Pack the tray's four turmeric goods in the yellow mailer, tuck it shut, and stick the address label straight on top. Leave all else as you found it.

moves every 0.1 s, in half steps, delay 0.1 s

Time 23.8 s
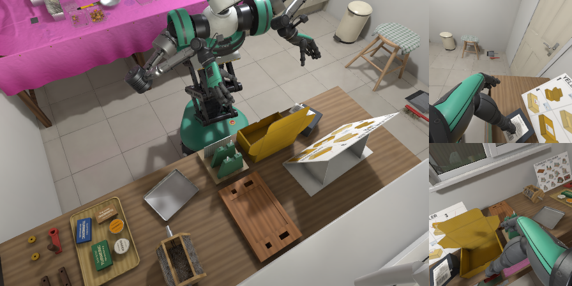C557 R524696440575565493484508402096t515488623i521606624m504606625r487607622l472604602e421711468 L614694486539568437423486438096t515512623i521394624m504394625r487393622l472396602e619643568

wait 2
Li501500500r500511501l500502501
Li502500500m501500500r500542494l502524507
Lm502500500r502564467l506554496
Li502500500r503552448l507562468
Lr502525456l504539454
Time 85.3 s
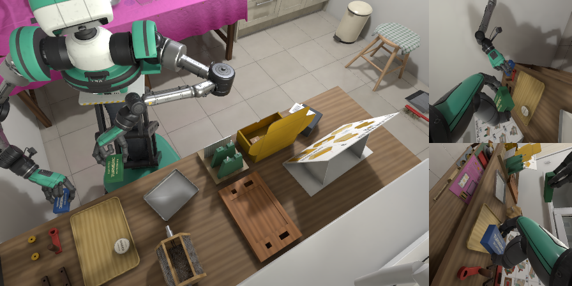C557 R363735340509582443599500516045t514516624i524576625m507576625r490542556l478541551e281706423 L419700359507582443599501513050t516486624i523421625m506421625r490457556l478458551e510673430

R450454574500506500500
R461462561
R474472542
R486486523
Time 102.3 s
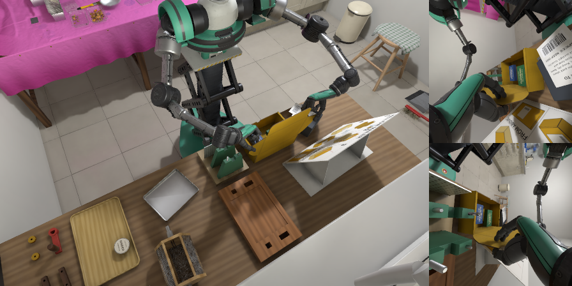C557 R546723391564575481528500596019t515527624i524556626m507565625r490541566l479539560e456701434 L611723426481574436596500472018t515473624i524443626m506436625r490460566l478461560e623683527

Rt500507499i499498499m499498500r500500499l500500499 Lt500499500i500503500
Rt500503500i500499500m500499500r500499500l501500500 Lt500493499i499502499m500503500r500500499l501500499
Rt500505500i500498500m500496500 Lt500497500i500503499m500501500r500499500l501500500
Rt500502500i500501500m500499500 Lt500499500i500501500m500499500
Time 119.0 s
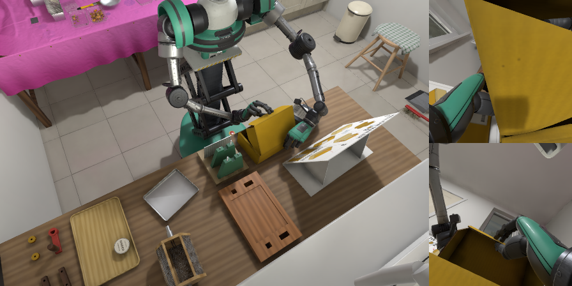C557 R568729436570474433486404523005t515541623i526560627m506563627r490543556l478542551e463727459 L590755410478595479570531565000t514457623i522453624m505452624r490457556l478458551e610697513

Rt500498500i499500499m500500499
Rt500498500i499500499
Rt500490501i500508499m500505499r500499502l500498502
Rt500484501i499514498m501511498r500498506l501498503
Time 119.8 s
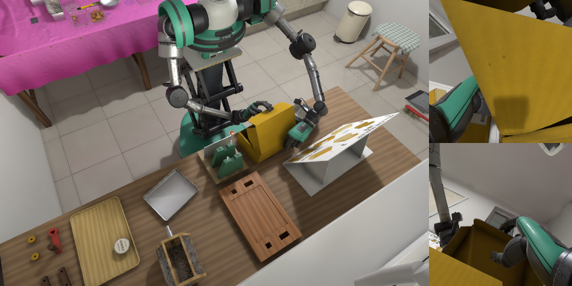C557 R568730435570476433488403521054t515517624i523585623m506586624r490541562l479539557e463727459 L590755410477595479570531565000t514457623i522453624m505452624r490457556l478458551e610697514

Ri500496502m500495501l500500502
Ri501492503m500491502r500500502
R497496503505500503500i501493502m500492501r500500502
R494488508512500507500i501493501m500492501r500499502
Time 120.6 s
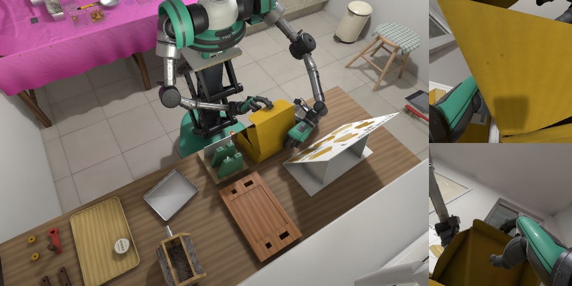C557 R566726438571494430497400505052t515512624i524580625m506580626r490540566l478539559e454726459 L590755410477595479570531564000t514457623i522453624m505452624r490457556l478458551e610697514

R484462531530508517500i500501500m500500499e461502517
R484460531530510519500i500502500m500503500e473506522
R487456527531512521500i500503500m500503500e485512529
R492452517531514521500e502518531 Lt503485494i499505497m500506496r500499499l500499499
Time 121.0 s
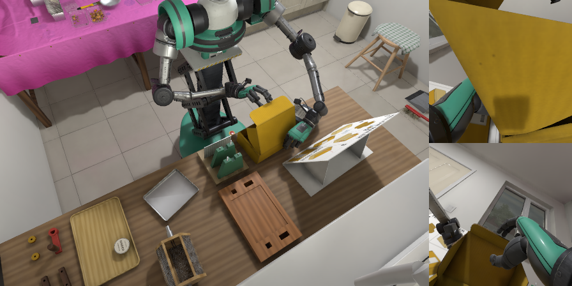C557 R563719445566521428511402481053t515512624i524580626m506580625r490540566l478539559e446727463 L590756410477595479570531564000t514457623i522453624m505452624r490457556l478458551e610697514

R501450504529514521500e522518527 Lt502494498i501500499m500502499r500499498l500499498
R507450494527514524500e539516522 Lt501499500i502498501m501499501r500499499l500500499
R512454482528512526500 Li501497501r500501502l501501502
R517464472530512525500 Lt500499499i501498500m500499500r500502504l501502504
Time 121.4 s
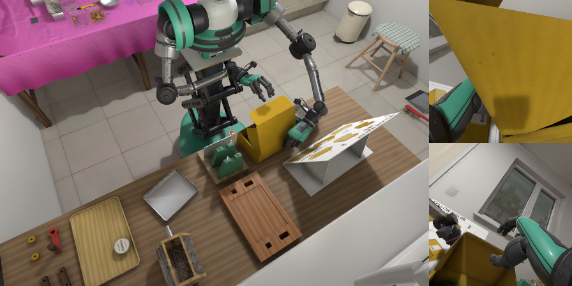C557 R563709445553547429524412459054t515512624i524581626m506581625r490540566l478539559e449731469 L590755410478595479570531564000t514458624i524452625m505451625r490456555l478458550e610697514

R522474467529510523500 Lr500502504
R523484464527508524500 Lr500501503l501501503
R521494465527506524500
R519500470529502521500e558486484
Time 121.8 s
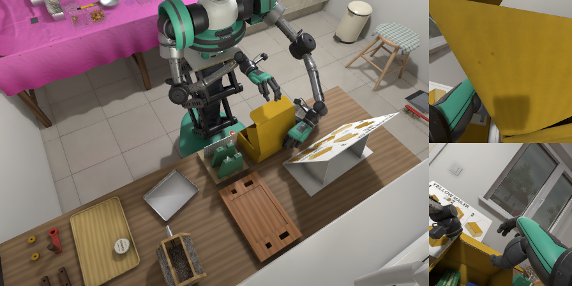C557 R567705438537569439535428440054t515512624i524581626m506581625r490540566l478539559e464732470 L590756410477595479570531564000t514459623i524453625m505450625r490459559l479460554e610697514

R513502480523500514500e537484475 Lm500501500
hold
hold
hold
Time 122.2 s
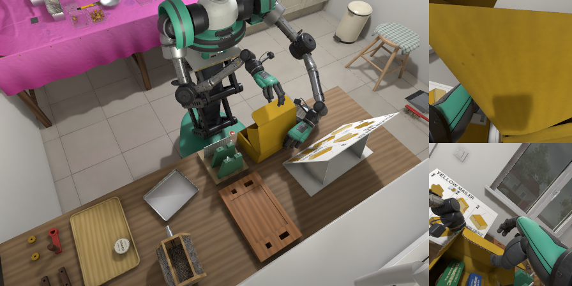C557 R569706435531580448541440432054t515512624i524581626m506581625r490540566l478539559e473730467 L590756410477595479570531564000t514459623i524453625m505450625r490459560l479460554e610697514

Lr500500501
Li501497500
R497498503
R492498510
R488494518 Lm501501499
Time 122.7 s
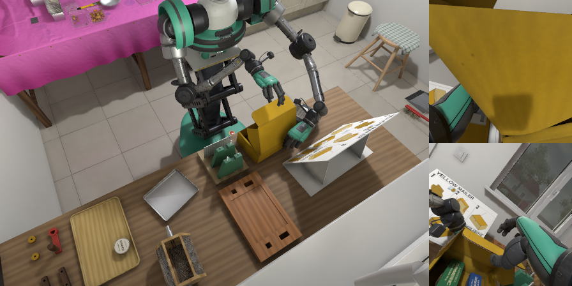C557 R569706435531580448541439432054t515512624i524581626m506581625r490540566l478539559e473730468 L590756410477595479570531564000t514459623i524453625m505450625r490459561l479460555e610697514

R489484520
R491474513
R497470505 Lm500501500
R498476501
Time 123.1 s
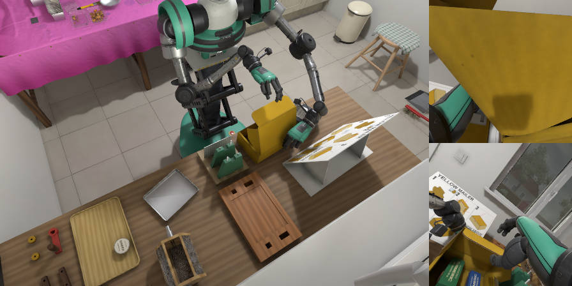C557 R567703439531579448541439432054t515512624i524581626m506581625r490540566l478539559e473730468 L590756410478595479570531564000t514459623i524453625m506450625r490459561l479460555e610697514

hold
hold
R501500502
hold
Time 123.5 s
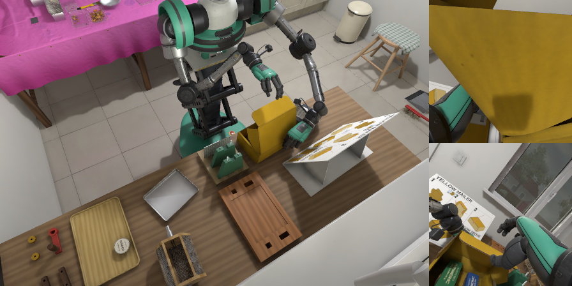C557 R566700438531579448541439432054t515512624i524581626m506581625r490540566l478539559e475730468 L590756410477595479570531564000t514459623i524453625m506451625r490459561l479460555e610697514

R506502492502498499500e500494485
R514504477504496501500e499484465
R520508466505496503500e497476453
R522512461505496503500e495474452
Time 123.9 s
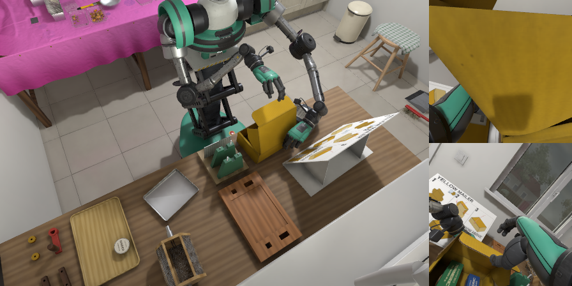C557 R569701436531581450542441431054t515512624i524581626m506581625r490540566l478539559e475728465 L590755410478595479570531564000t514459623i524453625m506451625r490459561l479460555e610698514

R513518473504496501500e489484468
R499526498502496501500e479500491
R488534518502498501500e475510509 Lt500498499
R483538528
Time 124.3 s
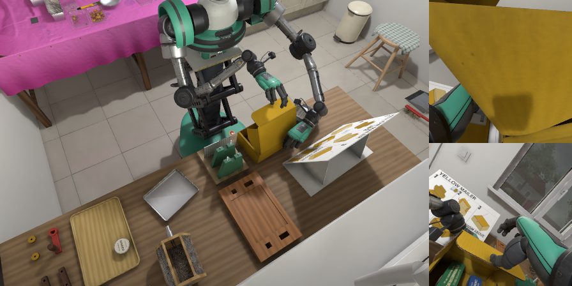C557 R571706432531582453545443431053t515514624i524581626m506581625r490540566l478539559e473725458 L590756410477595479570531564000t514459623i524453625m506451625r490459561l479460555e610698514

R484538525502500501500
R488542518503500503500
R493546512505500503500t500497501
R496548507505500503500
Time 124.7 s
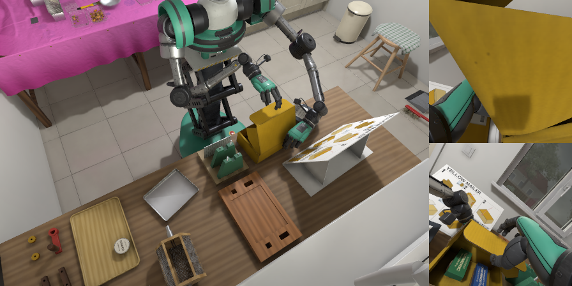C557 R567715437530584455546446430053t515513624i524581626m506581625r490540566l478539559e468728462 L590756410478595479570531564000t514459623i524453625m506451625r490459561l479460555e610697514

R497548503505500505500t500499500
R500552500505500505500t500501500e485504504
R504558493508500506500e488502501
R508562485510500508500t500501500i500494500m500497500
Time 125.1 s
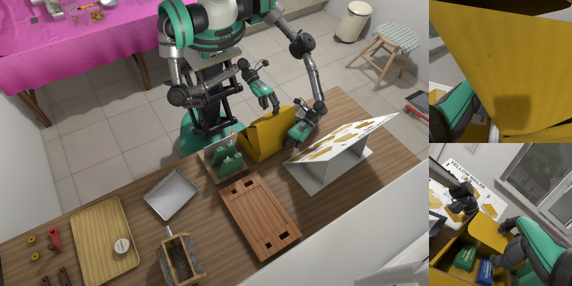C557 R567723438529585457547448429057t515512625i524586625m506582625r490540566l478539559e464729464 L590755411478595479570531564000t514459623i524453625m506451625r490459561l479460555e610697514

R513556478508500506500m500499500
R513546480508500506500i500499500
R506540486508502506500m500501500 Lt501492497i500500499m500503498
R502536493510500506500i500501500 Lt503478491i497507496m499510494
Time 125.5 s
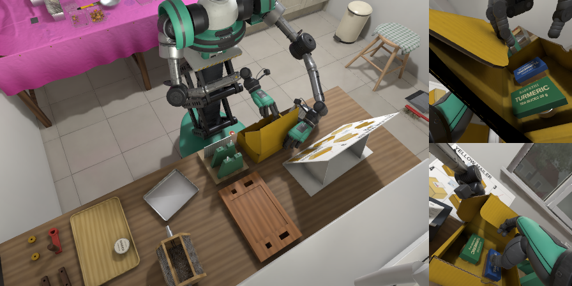C557 R569735435525589462549454426052t515512625i524580625m506580625r490540566l478539559e463730464 L590755410477595479570531564000t514459623i524453625m506451625r490459561l479460555e610697514

R500534500510500506500 Lt505466482i495514492m498516490r500500498l500500499
R496530507510500508500 Lt506466481m499516490l500499498
R493522512515500508500i500501500m500502501 Li496514492r500499497
R492514510522500513500e513498496 Lt506470483r500499497l500499498
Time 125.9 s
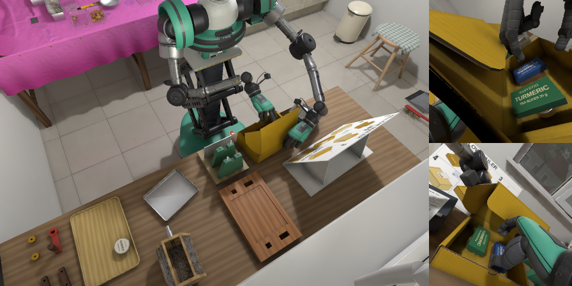C557 R568742436521593468551462422053t515513625i524580625m506580625r490540566l478539559e463730466 L590756410477595480570531564000t514453621i523452624m506451624r490459559l478459553e610697514

R494506510528500517500m500502500e525494493 L504490499l500499498
R496502507531500521500e533494493 L517474495r499499498
R496504507531500521500 L526456503500494494500t505475486i497514493m499513491r499500500e528472517
R496510507530500519500e530492490 L523448525501484487500t503493496i500500498m500499497r500501504l501502503e552460552
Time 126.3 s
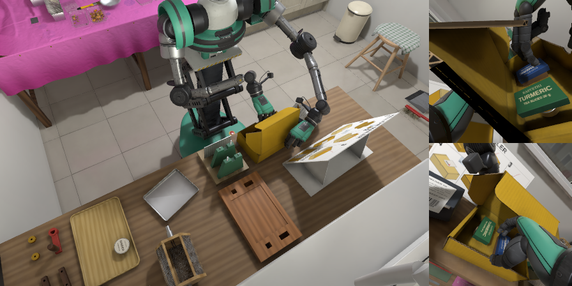C557 R566744438508599488554485417054t515513625i524581625m506582625r490540566l478539559e468730465 L592752410478595479570530565000t514453622i522452625m506451624r490457556l478458551e611696513

R498514507525500516500m500499500e520486484 L518444543500476484500t501516502i502485501m501483502l501503505
R498516507518500512500e512488482 L512446551497472482500t501525503i502481500m501479501r500502508l500502504
R497512505510500506500e505492488 L510450545496470485500t500524504m500484501l500501503
R498506501505500503500 L514456536493468491500t500514502i500490500m500492500r500501505
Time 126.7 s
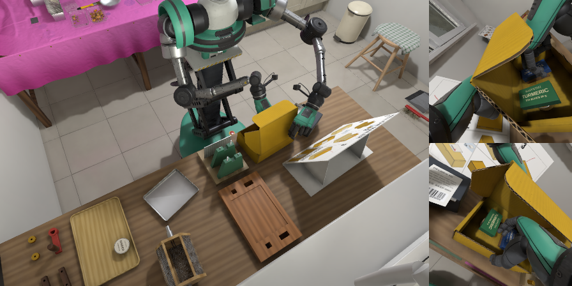C557 R565747441498600504554504416054t515513625i524581625m506582625r490540566l478539559e472727462 L597740418494597475560523576018t515468624i524436625m506434625r490459563l478461556e622686527

L520458526491466496500t500507500l501500502
L522462521488466501500t500503500
L525462514487468504500t500501500l501500502
L527466509485468504500t500499500l500500502
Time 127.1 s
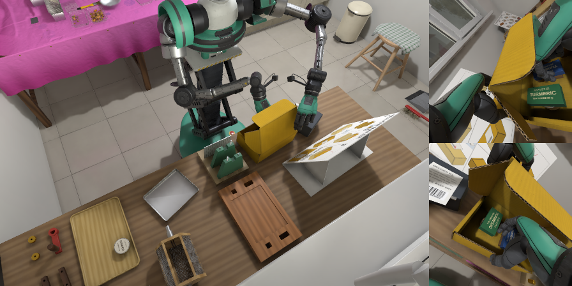C557 R565748440497600505554506416054t515513625i524581625m506582625r490540566l478539559e473727462 L602731424504594467540528587033t515478624i524430625m506430625r490460566l479461558e628678540

L528468505483468505500
L526470505483470507500
L525474508483470507500
L522480511483468507500
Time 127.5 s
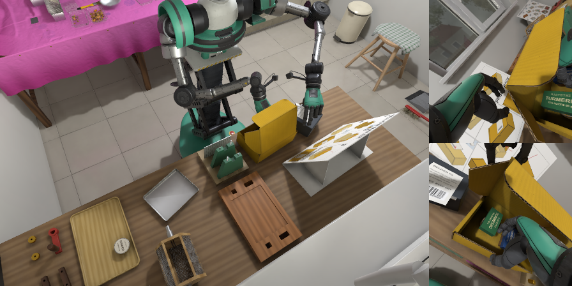C557 R565748440497600505554506416054t515513625i524581625m506582625r490540566l478539559e473727462 L608724425508590457519541589033t515477624i524430625m506430625r490460566l478461559e628679548

L519488517485468506500
L513494523485468504500
L507502531485466504500
L502510537487466504500
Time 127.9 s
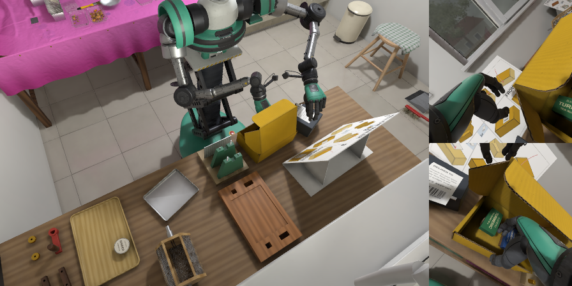C557 R565748440497600505554506416054t515513625i524581625m506582625r490540566l478539559e473727462 L612722429516585450496551586033t515477624i524430625m506430625r490460566l478461559e627685555

L495518543486466502500
L489526551488466501500
L484536561490466501500
L477544568492466500500e486526523
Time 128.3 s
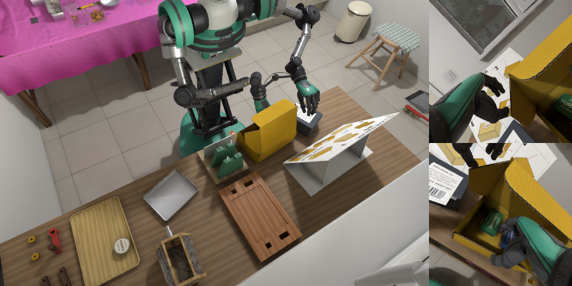C557 R565748440497600505554506416054t515513625i524581625m506582625r490540566l478539559e473727462 L610726439527581447474559576033t515477624i524430625m506430625r490460566l478461559e624691562

L472552572492466500500e482530517
L469558577492464500500e477540515
L466558578494464500500
L467560577494466500500
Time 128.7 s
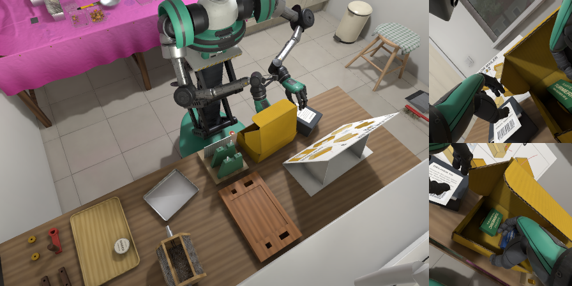C557 R565748440497600505554506416054t515513625i524581625m506582625r490540566l478539559e473727462 L605737455540577450455564563033t515477624i524430625m506430625r490460566l478461559e620698566

L473552568496470501500
L479540551498476501500
L486526531500486500500
L493512512
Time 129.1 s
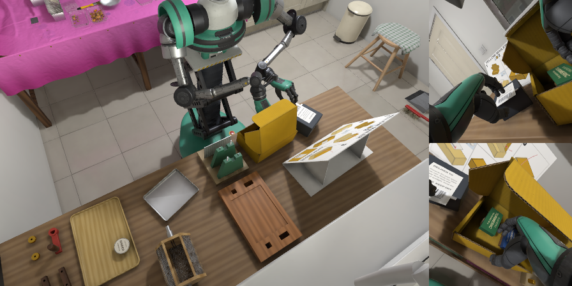C557 R565748440497600505554506416054t515513625i524581625m506582625r490540566l478539559e473727462 L600747468549575456444566550033t515477624i524430625m506430625r490460566l478461559e613707569

hold
hold
hold
R491488513e490494488 L498482509t500497500i500502500m500503500
R480472526t500503500i500497500m500497500e482490478 L499462513500504500500t500495500i500505500m500505500
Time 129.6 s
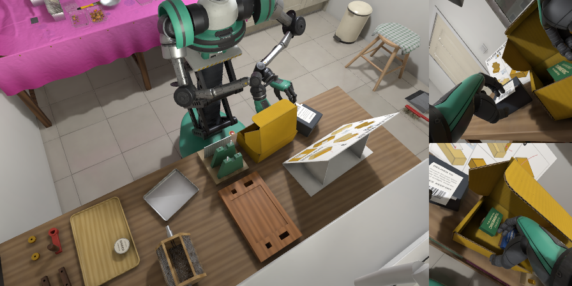C557 R565748440497600505554506416054t515513625i524581625m506582625r490540566l478539559e473727462 L599747469549575457443566550033t515477624i524430625m506430625r490460566l478461559e612708569

R466458536496494493500t500505500i500495500m500495500e467496484 L510452499499516504500t500495500m500505500
R459454540492486488500i500495500m500495500e451504495 L523454479501526510500t500495500i500505500m500505500
R462456533489480482500t500504500i500495500m500495500e439504498 L530458467501532512500t500495500i500505500m500505500
R466458520488478480500t500504500i500495500m500495500e432498496 L533462462499534513500t500496500i500505500m500505500
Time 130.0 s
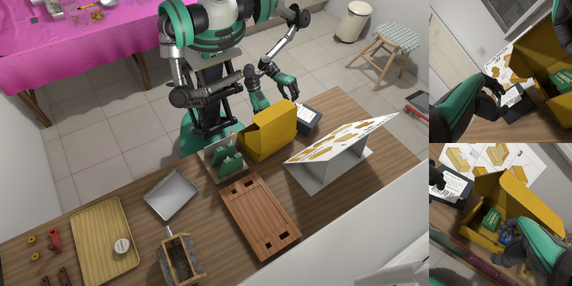C557 R559740447502600502558500419046t515516625i524577625m506577625r490540566l478539559e466726459 L602739468542577452447564556022t515472624i524435625m506435625r490460566l478461559e618698573

R469456502490476480500t500504500i500495500m500495500e430490488 L531468462499534513500t500496500i500505500m500505500
R472448483492474479500t500505500i500495500m500495500 L529470463499534511500t500496500i500505500m500505500
R474440466493472481500t500505500i500495500m500495500 L527472463499534511500t500495500i500505500m500506500
R473434456495472481500t499505500i500495500m500495500 L524476466499534513500t500495500i500505500m500506500
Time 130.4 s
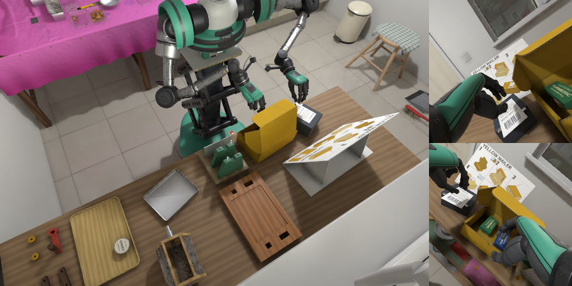C557 R553730448518598496571484431035t516521625i524571625m506571625r490540566l478539559e451724456 L607732460522580444457559568011t515467624i524441625m506441626r490460566l478461559e623681577

R475432447495470481500t499505500i500495500m500495500 L518482468499534513500t500495500i500505500m500506500
R475430440495470483500t500505500i500495500m500495500 L514484469497534511500t500495500i500505500
R476432434497472482500t500506500i500495500m500495500 L509488473497532511500t500495500i500505500
R475438430497472480500t500506500i500495500m500495500 L505492474497532511500t500498499i499502499m500502499
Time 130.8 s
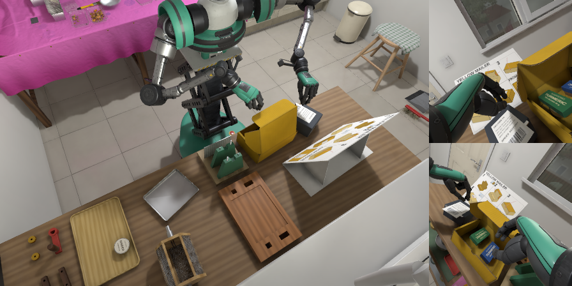C557 R548715437532595497581472449023t515527625i524565625m506565625r490540566l478539559e437716450 L611727453500580441470557577000t515461625i524447626m506448626r490460566l478461559e624675578

R475450426494472479500t500505500i500495500m500495500 L499496475495534514500t500493497i499504498m500504498r500500498l500500499
R474466420492474477500t500506500i500495500m500495500 L496498476495534514500t501488496i498506498m499506497r500500497l501500497
R475496418489480476500t500506500i500495500m500495500 L494500479497532511500t501489496r500500497
R479524415487486477500t500506500i500494500m500495500 L494498477495532512500t500497499i499502499m500502499r500500497l501499497
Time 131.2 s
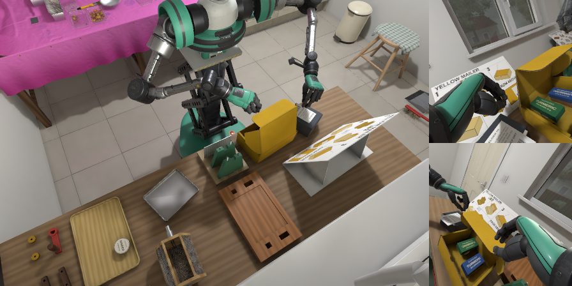C557 R543704421546589501584457468011t515533625i524559626m506559625r490540566l478539559e427707448 L610727448478578441485557581000t515458624i524449625m506450625r490460565l478461558e624678575

R482548420485492477500t500506500i500494500m500495500 L495500483496526509500r500500497l500500498
R485560431486498479500t500506500i500495500m500495500 L499500488498518507500l500499498e497528482
R490554449490500486500t500505498i499497499m500497499r500500499 L498498494499510502500r500499498
R493538467493500491500t501509497i499495498m500495498r500500498l500500499 L498500499i500502500
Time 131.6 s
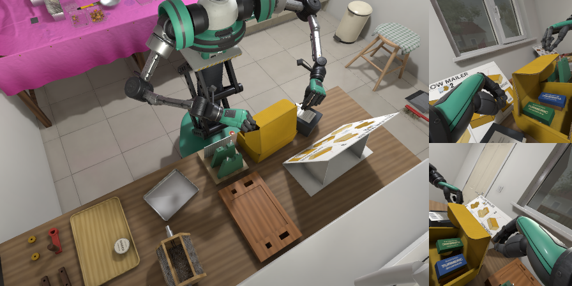C557 R540712403560580496577440478000t515540625i524552626m506553626r490540566l478539559e424710453 L609726444462575445497558581000t515458624i523449625m506450625r490460561l479460555e624685570

R496518485495500495500t501514495i498493497m499493497r500500497l501500497
R499506496t500506498i499497499m500497499r500500497l501501497
Rt500504499m500499499r500500497
Rm500499499r500500497l500500498
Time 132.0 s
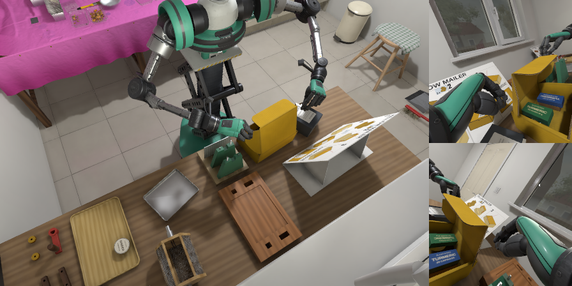C557 R539717399564577493574436480000t515543624i524551625m506551625r490540563l479540556e426713455 L609726444461574446498558581000t515459624i524450626m507450625r490459560l479460554e624686570

Ri500497499r500501498l500501498
Rr500501498l500500499
R501508502500498500500 L496502501
R500526506 L490504503501498502500
R499540511 L484506502
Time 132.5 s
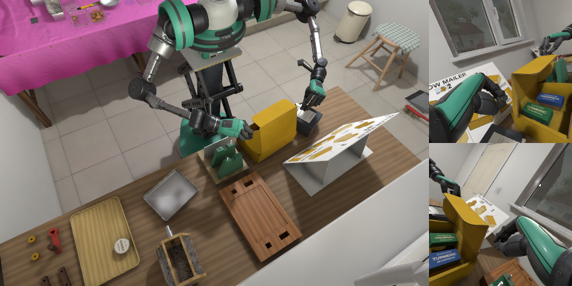C557 R539718399564577494575436480000t515543624i524551625m506551625r490541560l479540555e426714455 L608727444461574446497558581000t515459624i524450626m507450625r490459560l479460554e624686570

R500542515 L478508504
R503536520498504499500 L472508504
R507526527497508497500 L469506502
R513514532496512495500 L466504499
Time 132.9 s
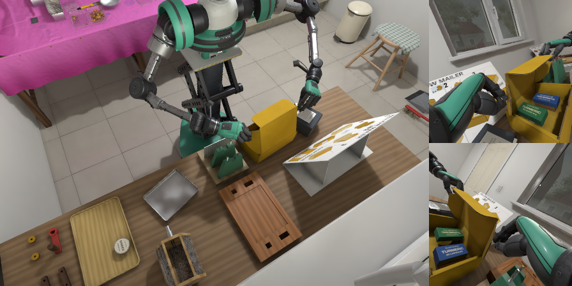C557 R540727402564576492574436479000t515543624i524551625m506551625r490541560l479540555e426717459 L603728444461574446496558581000t515459624i524450625m507450625r490459560l479460554e624686571

R516508535494516493500 L464504496
R518508534493520491500 L465506493
R516512535493522491500 L468508496
R509516533493522489500 L474512503
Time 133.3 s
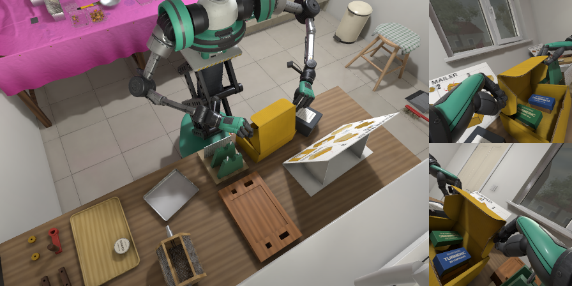C557 R543729409567572480567431473000t515543624i524550625m506551625r490541560l479540555e424720466 L596730443461574446497558582000t515459624i524451625m507450625r490459560l479460554e624687570

R498520530491522490500 L478518512
R489526526492522492500 L484524517
R486532523493522491500 L486528518
R487532520494520493500 L488528518
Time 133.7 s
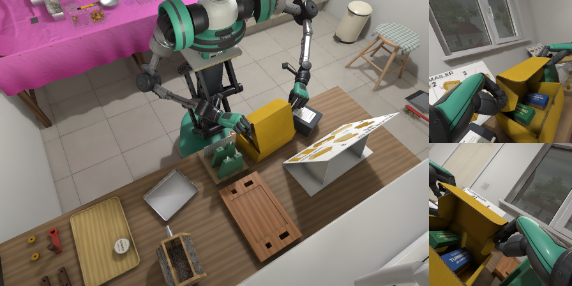C557 R542733414567566465557425467000t515543624i524550625m506551625r490541560l479540555e427728483 L592734446461574446497558581000t515459624i524451625m507450625r490459560l479460554e622690571

R490528515494516493500 L492526515
R492520510496512495500 L494518510
hold
hold
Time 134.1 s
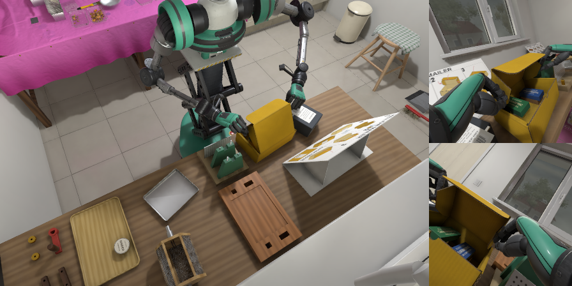C557 R540738417566561456550421464000t515543624i524550625m506551625r490541560l479540555e429731496 L590739449461574446497558581000t515459624i524450625m507450625r490459560l479460554e620694574

R500500500 L500500500
hold
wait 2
R491500498
R482494497
